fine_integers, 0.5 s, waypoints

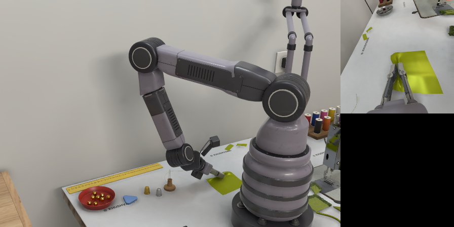R 160 -179 777, -47 -66 -58, -81 58 0, 4. Camera 52 919 1400, 22 -91 -36, -97 -24 2
16034,-17941,77659,10279,-19927,5294,376

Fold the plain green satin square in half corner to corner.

16466,-18717,78416,9186,-20544,5226,489
